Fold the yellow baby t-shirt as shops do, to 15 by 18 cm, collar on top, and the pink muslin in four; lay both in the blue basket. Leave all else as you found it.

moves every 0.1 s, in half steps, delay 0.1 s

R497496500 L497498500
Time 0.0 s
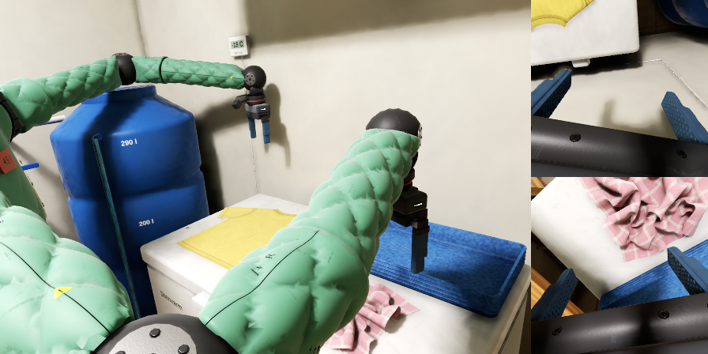C518 R548592394500600500458500591110e476551290 L489573576500600500459500591110e365498603

R497494500 L497496498
R494492501 L493494492
R490488500500498500500 L490490483500498500500
R487484500 L486486472
R484478501500496500500 L481482459500496500500
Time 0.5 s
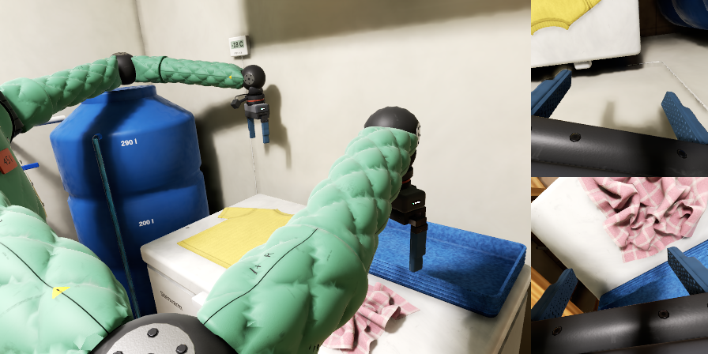C518 R547590394500600500458500591110e476551290 L488572574500600500458500591110e365498603

R479472502500494500500 L478480446500494500500
R474466501500494500500 L474476434500494500500
R473462500500494500500 L470474426498494499500e514484491
R469458502500492500500 L467470416498492499500
R466456502500490500500 L467468411500492500500
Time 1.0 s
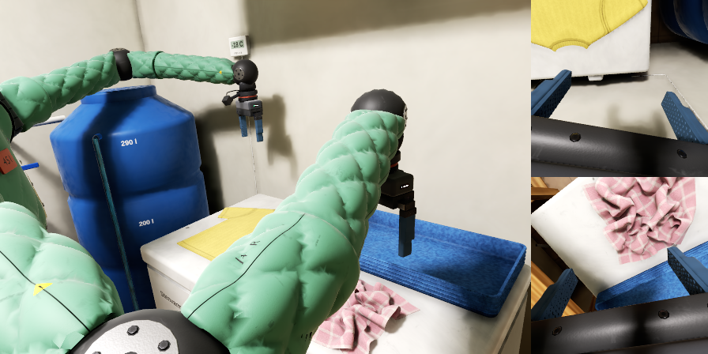C518 R541582394500600500453500588110e475548288 L482566556500600500453500588110e364494602

R466456502500490500500 L466466408499492502500
R467456501500492500500 L465468409499492502500
R467454501500492500500 L465468409500490500500e527478483
R466454502500492500500 L465466409498490499500e530474480
R466456502500492500500 L465466409497492500500e534476478
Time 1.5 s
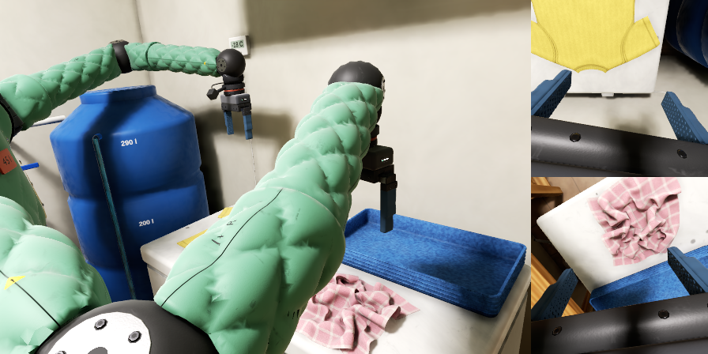C518 R533571394500600500445500584110e474544285 L474558531500600501445499584110e367488600

R466456502500492500500 L465468409499492502500e537478477
R466454502500492500500 L465468409500492500500e539476474
R469456502499492502500e508484506 L465468412500492500500e537474473
R466456502499492502500e508472503 L465468409497492500500e541474468
R466456502500492500500e506472502 L465466409497492500500
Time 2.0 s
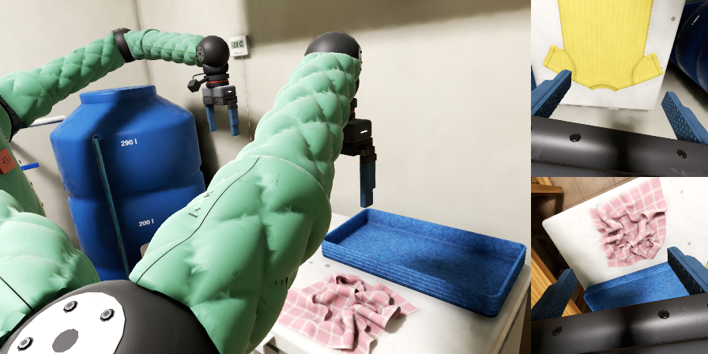C518 R524560394500600500439500579110e473540283 L465550505500600501439500579110e374479594

R466454502500490500500 L463466408500492500500
R466454502500490500500 L463466408500492500500
R466456502500492500500e506482505 L467468411499492502500
R468458503500492500500e504472501 L467470413497492500500e545468456
R472462501500494500500e505476504 L467472423498492499500
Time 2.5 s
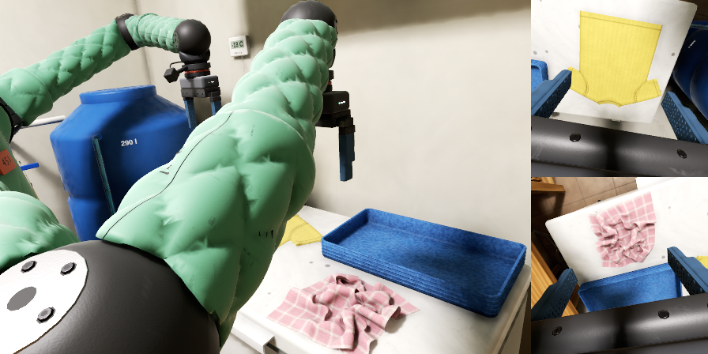C518 R516549394500600500433500574110e473533282 L457541480500600500433500574110e384469584

R473464503500494500500e505484504 L472474434500494500500
R478472503500494500500 L478480446500496500500
R483476503 L482480457498496499500
R487484500500498500500 L486488472
R489486502500498500500 L490492483
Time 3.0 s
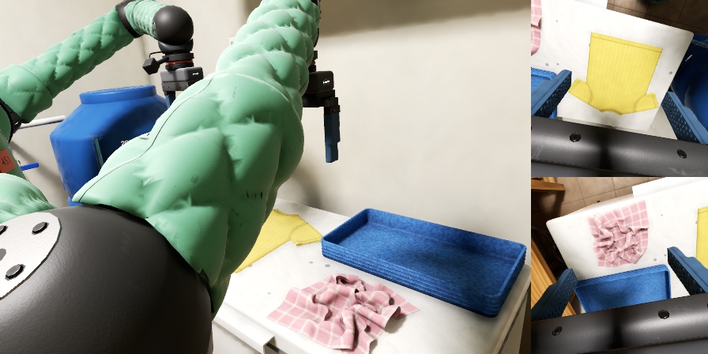C518 R511541394500600500429500571110e473528281 L451536464501600500429500570110e391461574

L494494491
L495496496
L496498499500498500500
L496498502
hold
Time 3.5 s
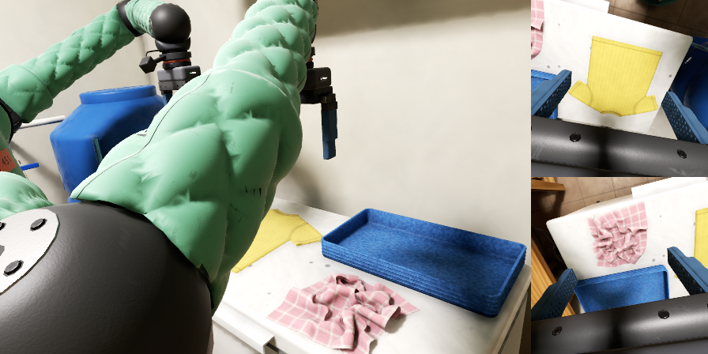C518 R510540394500600500429500570110e473528281 L451536462500600500428500570110e393460573

hold
hold
R493494502 L493496502
R493492502 L493494502
hold
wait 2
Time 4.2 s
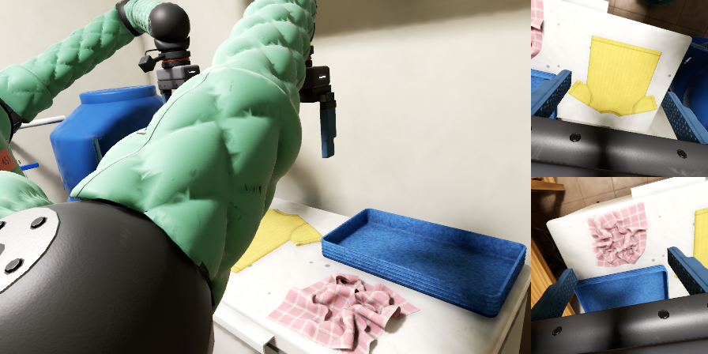C518 R509540394500600500429500570110e473527281 L450535463500600500428500570110e392460573

R495500504 L498500503
R491502508500500500497 L497504508500500500497
R485504517 L498508513
R481508523500500500493 L499512519500500500493
R476514529 L498516526
R468520536500500500495 L499522532500500500494e494522518
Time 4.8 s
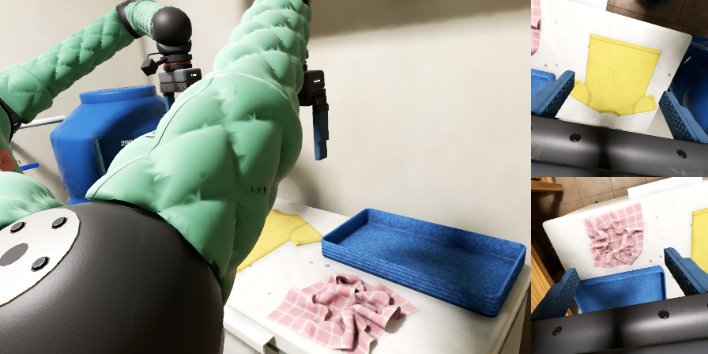C518 R507542397500600500429500570103e474528283 L451537465500600500428500570103e391461575

R463524543e519496524 L500528540e492524521
R459528549500500500493e521490528 L501532543500500500494e490532527
R453530557e529504539 L500536550e486536529
R447538565500500500493e535520551 L502544558500500500493e481540533
R444540568e538524560 L502544561
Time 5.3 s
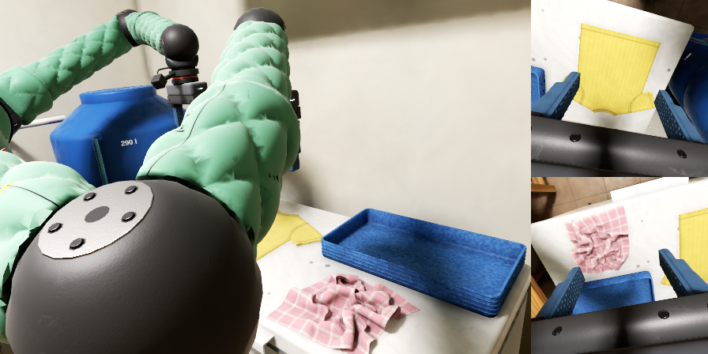C518 R497550409500600500429500570091e479528290 L451546476500600500428500570091e386468582

R444540568500498500493e536526559 L503546560500502500492
R443540570 L503546560
R443540570502500501493 L502546561501500498493
R442540569 L499546562
R442540569500500500493 L502546561500500500493
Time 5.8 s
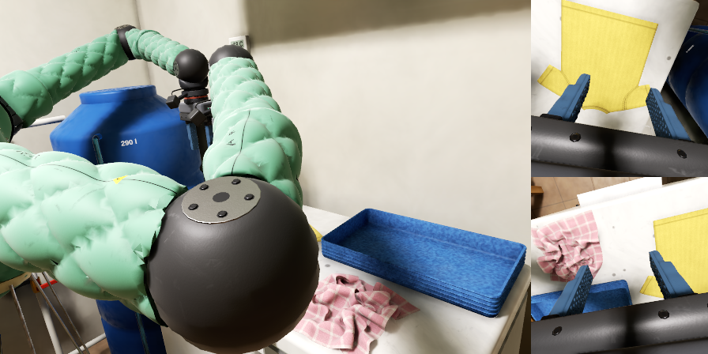C518 R483562428500600500429500570070e489534306 L453560493500600500429500570069e378478591

R443540570 L502546561e477536525
R443542570500500500492 L504548562500500500492e476534522
R442542569 L502546561e477536521
R442542569502500501493 L502546561501500498493e477538521
R444540568 L502544561e480536517
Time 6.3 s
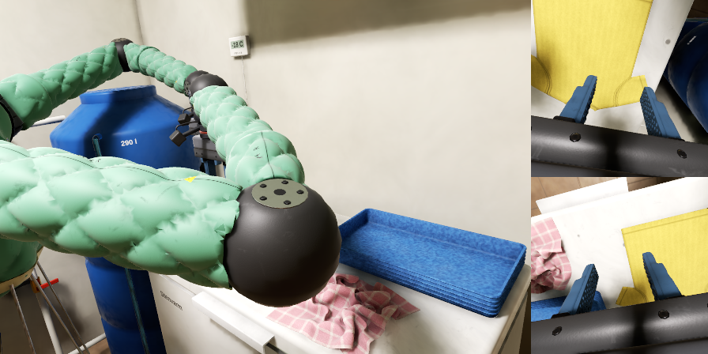C518 R467574447500600499429500570055e497543328 L454573510499600499429500570054e369487599

R446540567500500500493 L503546560500500500493e480536517
R446540567 L504546558e481534516
R444540568503500500493 L504544558501500498492
R444540566 L503544557
R445542564 L504548555
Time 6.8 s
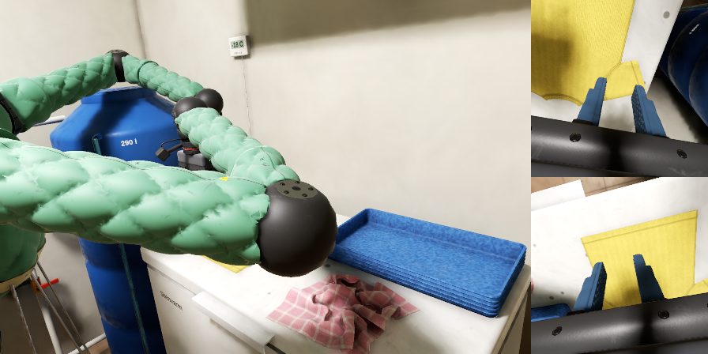C518 R452586466500600499429500570034e500552353 L455587527500600499429500571032e361496604

R452552559 L504554545
R455562554500500500500 L504564535e508534503
R502494494 L500498497
R519464471500500500497
R511482486
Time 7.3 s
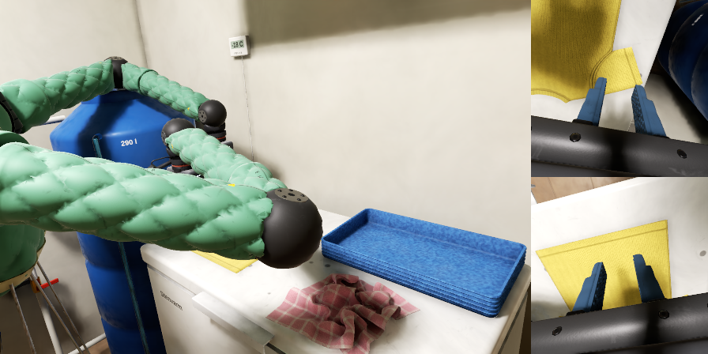C518 R442596478500600499429500570034e499559368 L456595536500600500429500571032e358501606

R500500500500500500500
hold
hold
R497490498e500496497 L497490498e510498497
R498478499e500484497 L497478498e510484497
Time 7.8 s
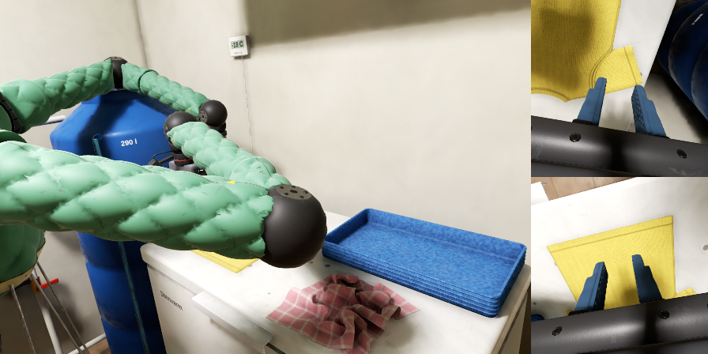C518 R444594477500600500429500570031e499558366 L456595536500600500429500571032e358501606

R500464497e500470497 L498462496e512470497
R498452493e500460497 L498450496e510464497
R498444493e500456500 L499444494e510460497
R498452496e499460502 L499450494e510462497
R498456499e499460502 L500454497e511464498
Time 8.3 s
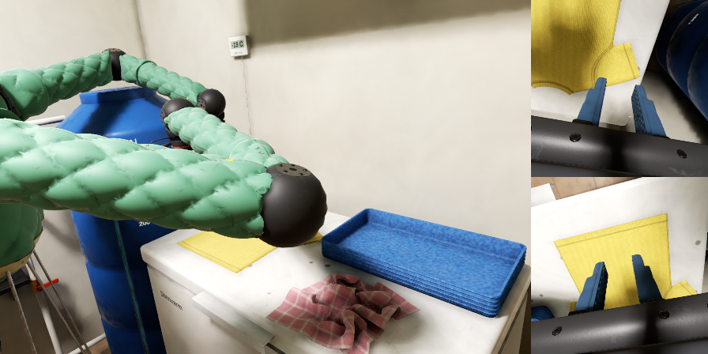C518 R443584477500600500429500570031e499549366 L456585536500600500429500571032e357492606

R500458500e499462502 L498458499e511464498
R500456500e500460500 L498456499e511462498
R498456496e498460499 L500456497e512464497
R498460496e498464499 L498460496e512464497
R498472496e497472498 L498472496e515470496
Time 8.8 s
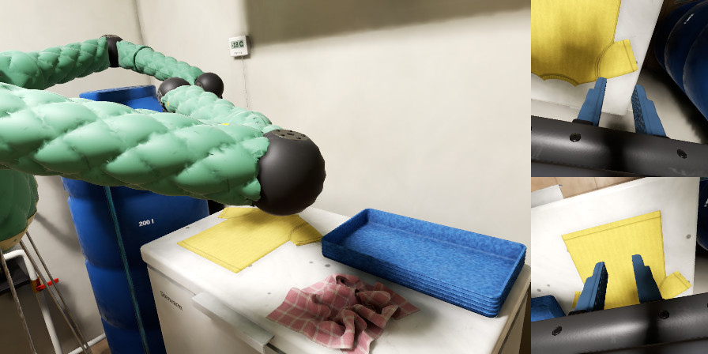C518 R444572477500600500429500570031e499537366 L456573536500600500429500571032e357480606

R498486496 L500484497
hold
hold
hold
L498496496
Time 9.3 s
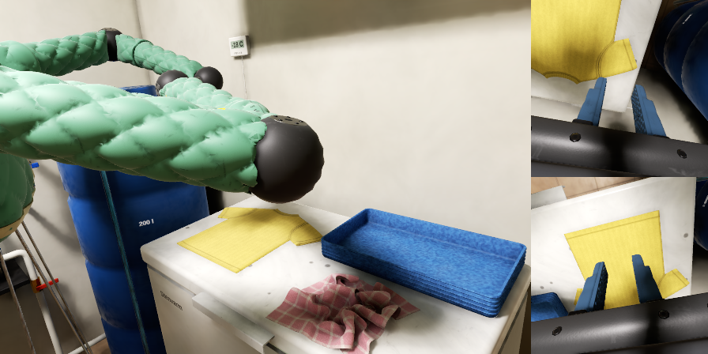C518 R444569477500600500429500570031e499533366 L456570536500600500429500571032e358476606

hold
B500495503
B501486509
B501476516
B501467522
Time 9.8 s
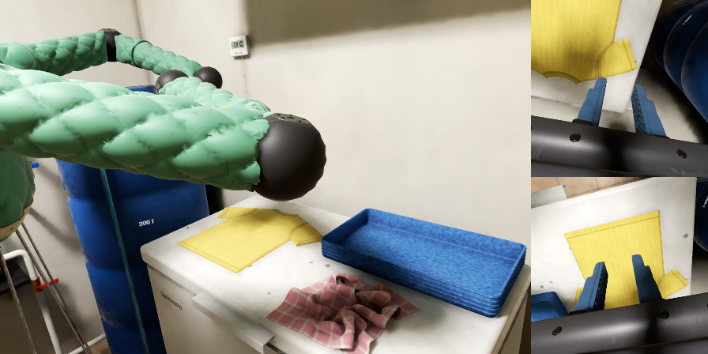C518 R444569476500600500428500569031e501533365 L455570536500600500428501570032e357475603

B502458527
B503451531
B503446535
B503441538
B504439540
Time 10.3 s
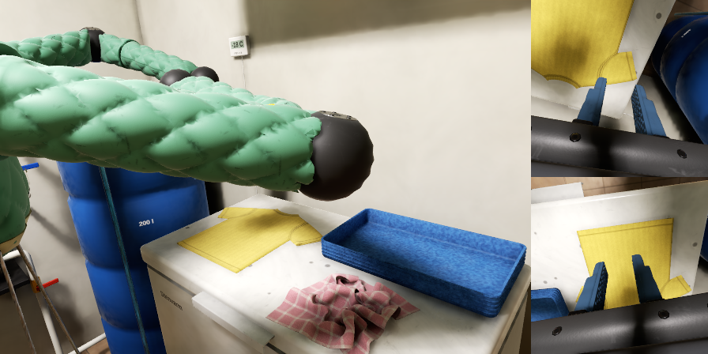C518 R449569466500600500421500561031e517533363 L454570527500600500421500561032e348475585

B504439540
B504439539
B503442537
B503446535
B503451532
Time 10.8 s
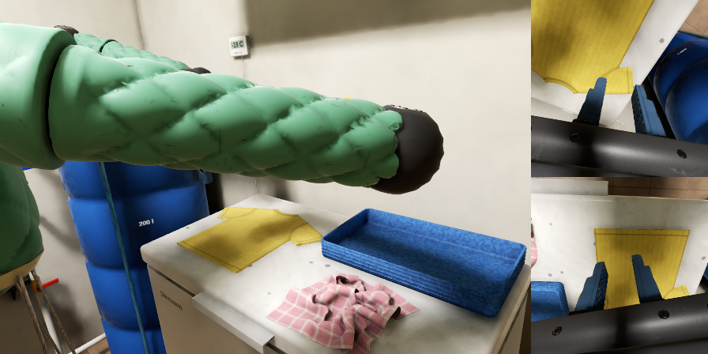C518 R456569456500600500413500549031e539533364 L453570516500600500413500549032e339476557

B502461525
B501467521
B501477515
B501488508
hold
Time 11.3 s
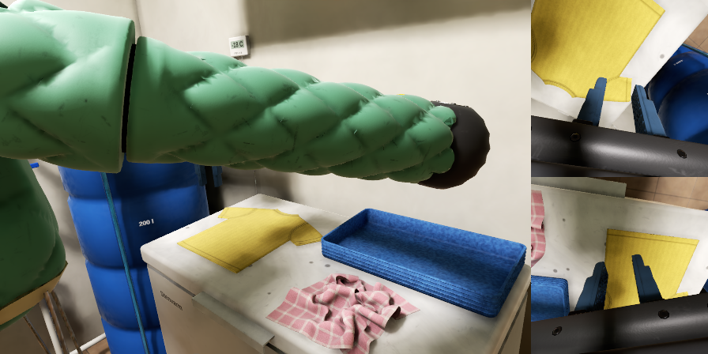C518 R462569449499600500408500540031e553533366 L453570509500600500409500541032e335476540

hold
hold
hold
hold
hold
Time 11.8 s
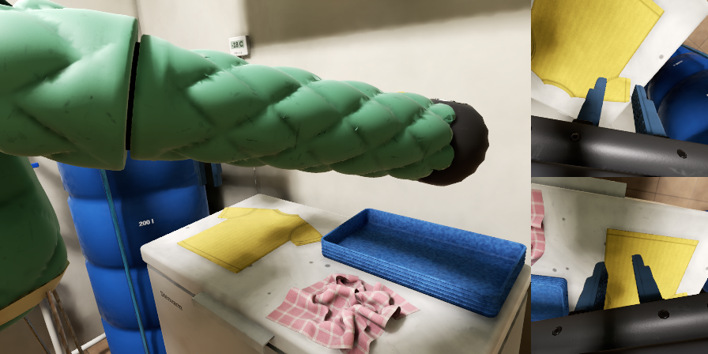C518 R461569450500600500408500540031e554533366 L452570509500600500408500540032e335476539

R497502500 L500500500
R491508508500502500500 L500508507500502500500
R483516520500506500500 L501518516500506500500
R479522529500508500500 L504524525500508500500
R471534539500510500500 L507534535500510500500
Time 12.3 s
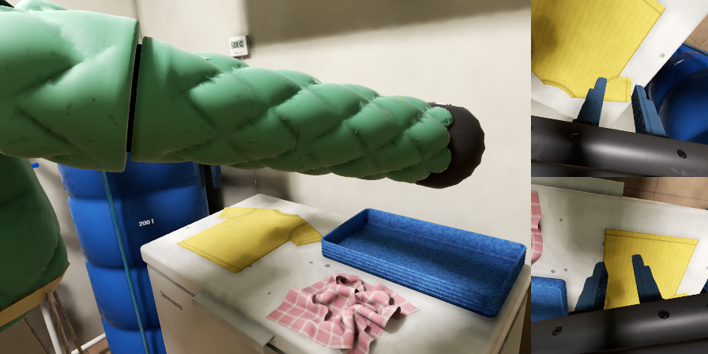C518 R460571452500600500409500542031e552535369 L453572511500600500409500542032e335477539

R467540545501512498500 L507542540500514500500
R460546550503514500500 L510546544501516498500
R460548555502516501500 L508548546501516498500e525526503
R460550555500516500500 L508548546502516501500e528522503
R460548555500514500500 L509548549502516501500e528526503
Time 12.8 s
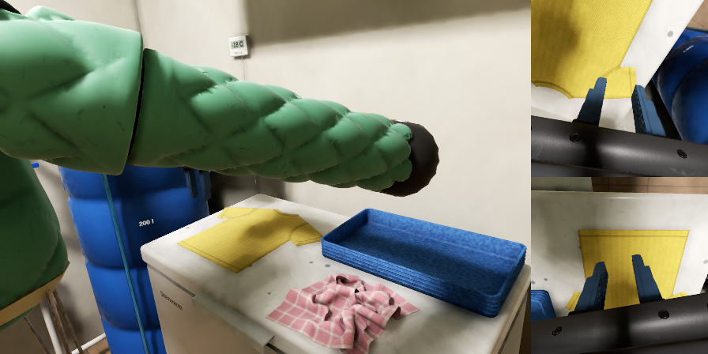C518 R451583465500600500415500553031e543543382 L454585523500600499416501554032e337483540

R460548555503514500500 L509550549501514498500
R458548556503516500500 L509548549501514498500
R457550555503516500500 L507550548502516501500
R459550552502514501500 L508548546503516500500
R464554548502512501500 L507554538501512498500
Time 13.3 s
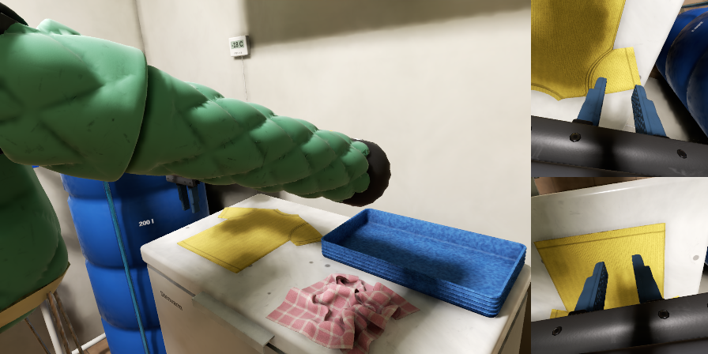C518 R439598482500600500424500565031e530551396 L457599538500600500425500566032e342490541

R469556542503510500500e450536530 L504558525500506500500e534536501
R477564531501506498500e456538520 L499564514e534536501
R486568519 L498560509e528536499
R489562512502500501500 L496552505
R491546508 L498538503
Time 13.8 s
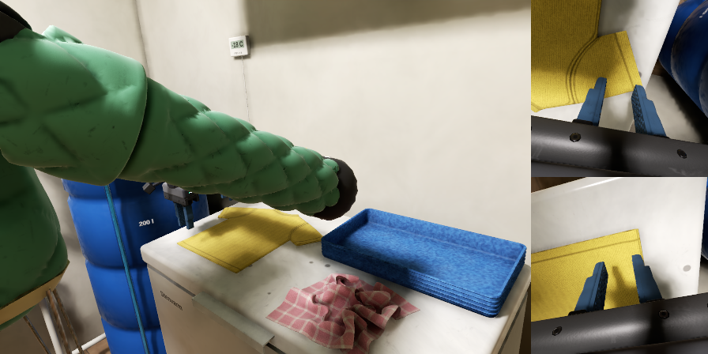C518 R431616492500600499429501570031e519560402 L457617545500600500428500570032e347498541

R495530504 L499524502
R497516500 L499514502
R500506500 L498504499
hold
hold
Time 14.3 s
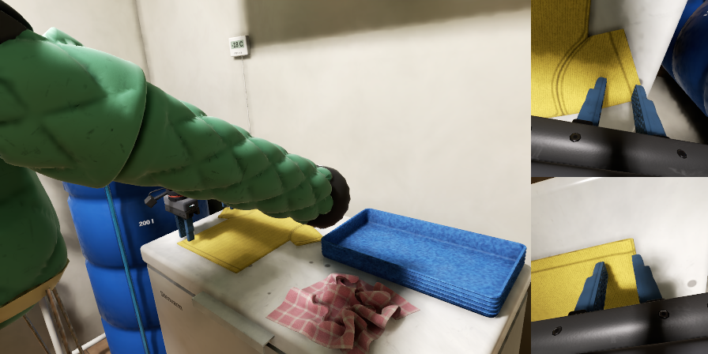C518 R430624494500600500429500570031e517563402 L457624547500600500428500570032e349502541

hold
hold
R500496497
R501496496 L501496496
R502496494 L502496494
L502496494
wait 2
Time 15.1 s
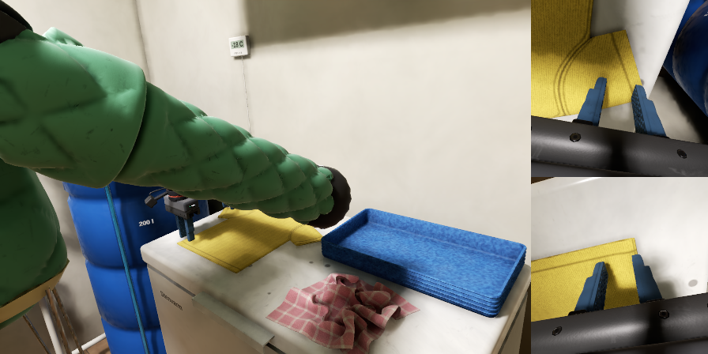C518 R430624494500600500429500570031e517563402 L457624546500600500428500570032e349501541

L500496497
R498498499 L498498499
R497500500 L498500499
R497502500 L498502499
R498502499 L498502499
R500502497 L500502497
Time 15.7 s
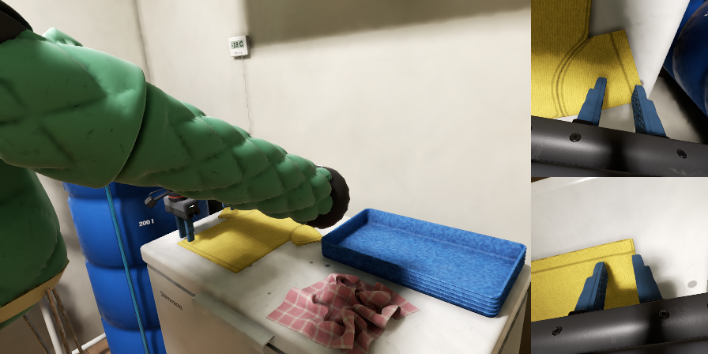C518 R430625494500600500429500570031e516563402 L457625546500600500428500570032e349502541

R500504497 L500502497
R500504497 L500502497
R500502497 L500502497
R500502497 L500502497
R500502497 L500502497
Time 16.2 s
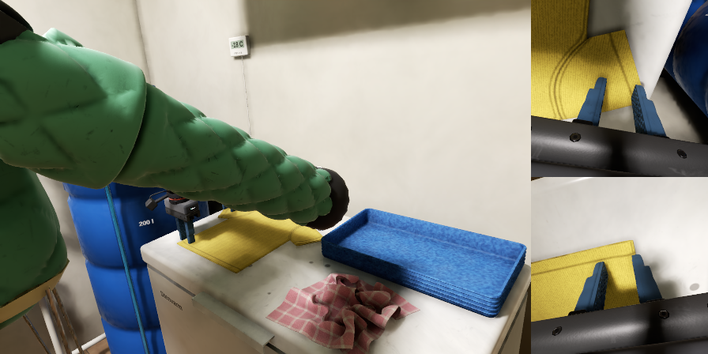C518 R430626494500600500429500570031e516564402 L457626546500600500428500570032e349503541

R500502497 L500502497
R500502497 L500502497
R500504497 L500502497
R500504497 L500502497
R500504497 L500504497
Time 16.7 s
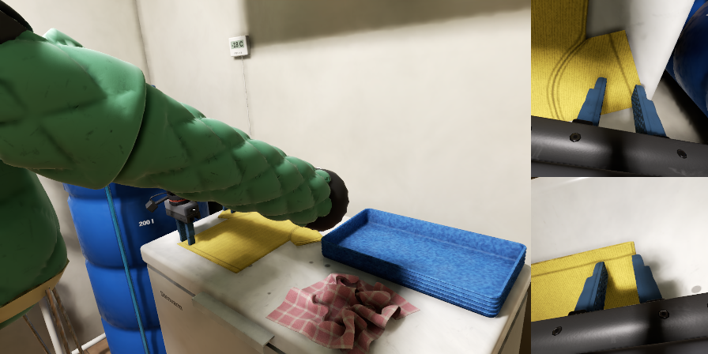C518 R430627494500600500429500570031e516564402 L457627546500600500428500570032e350504541

hold
hold
R500504497500500500496 L500502497500502500495
R501504496 L501502496
R502502494502500501490 L502504494500500500490
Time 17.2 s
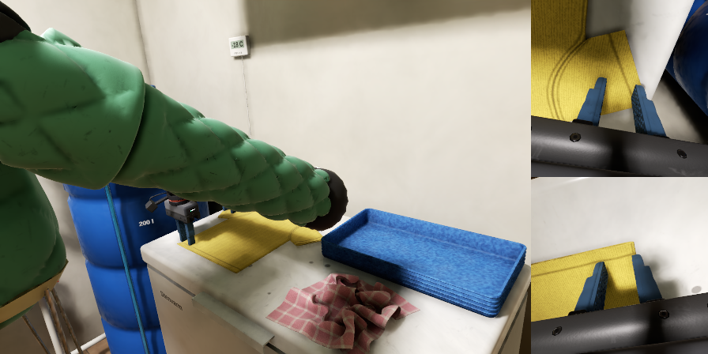C518 R430627494500600500429500570031e516564402 L457627546500600500429500570029e350504541

R502502494 L503502492
R502502494500500500497 L503502492500500500496
R503504492 L503502492
R503502492500500500496 L502502491500500500495
R506502492 L503502492
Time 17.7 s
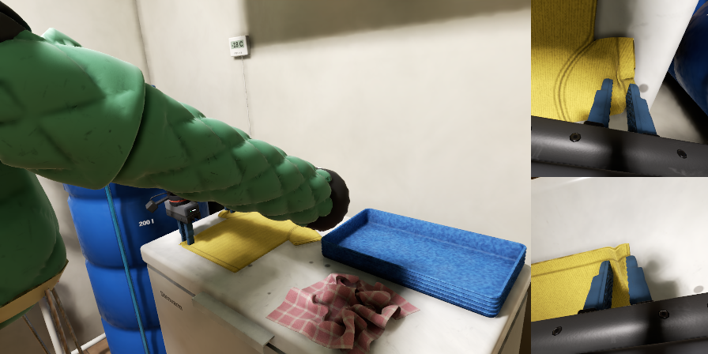C518 R431627494500600500429500570014e516564402 L458627546500600500429500570013e351504541

R505504494500500500496 L503502492500500500496
R503502492 L503502492
R503502492500500500497 L502502494500500500497
R505504494 L502502494
R505504494 L503502492
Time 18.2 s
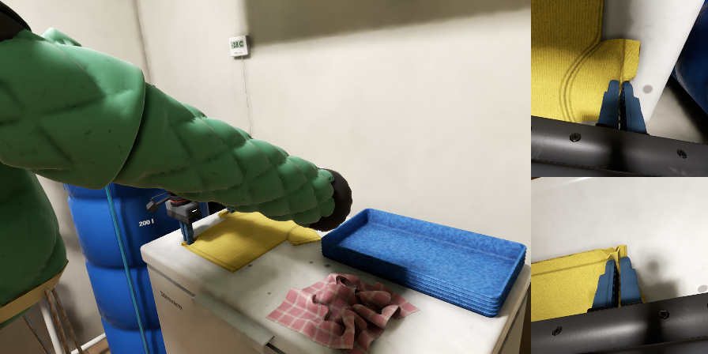C518 R431627493500600500429500570005e517564401 L459627545500600500429500570004e352504541

R505502494
hold
hold
R501504496
hold
hold
hold
R501502496
hold
hold
R501504496
hold
hold
hold
R501502496
hold
R501504496
hold
hold
hold
hold
hold
R501502496
hold
R501504496
hold
hold
hold
hold
hold
hold
R501502496
hold
R501504496
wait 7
R501502496
hold
R501504496
hold
hold
hold
hold
hold
hold
R501502496
hold
R501504496
hold
hold
hold
R501502496 L498500496
L498496496
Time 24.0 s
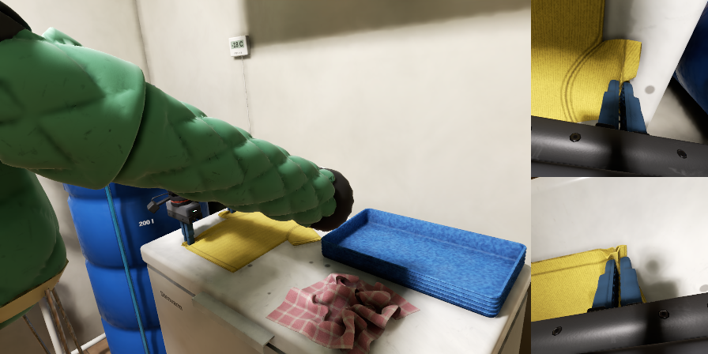C518 R432627492500600500429500570005e518564400 L459627544500600500429500570004e352504541

R501500496 L501490496
R502496494 L501484496
R502494494 L502480494
R501492496 L503476492
R501490496 L504472491
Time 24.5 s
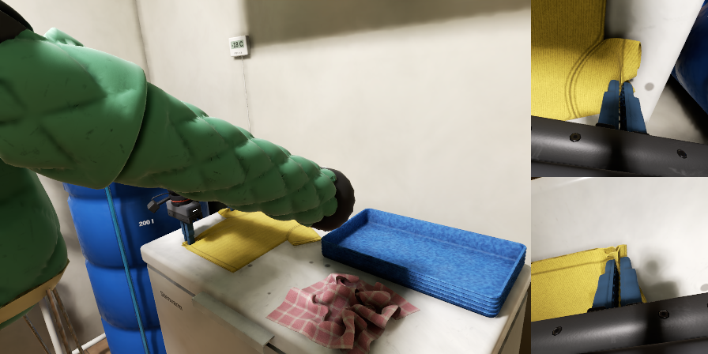C518 R432627492500600500429500570005e518564400 L459625544500600500429500570004e351503541

R504488495502500501500 L508470489502500501500
R505488494503500502500 L512468487503500502500
R505488494505500506500 L515468483506500505500
R503486492510500510500 L517468480508500509500
R506486492512500511500 L521468475510500510500
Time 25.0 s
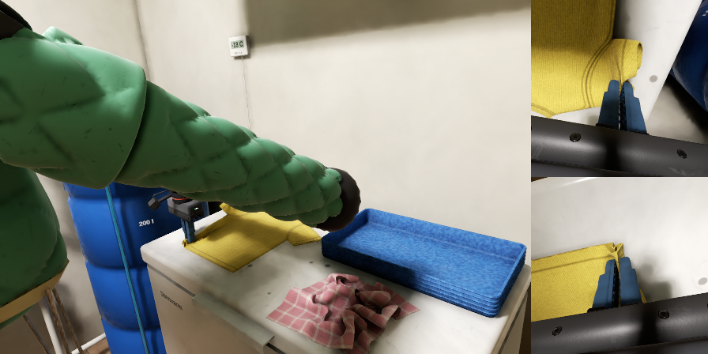C518 R433624491497600503429496570005e520563398 L462617541497600503429495570004e353499541

R507488490510500510500 L522470474512500511500
R506490489510500510500 L523476472512500511500
R506490489510500510500 L526478472510500510500
R507492490510500510500 L527480470510500510500e566494489
R510492490512500511500e513518465 L529482467510500510500e573492485
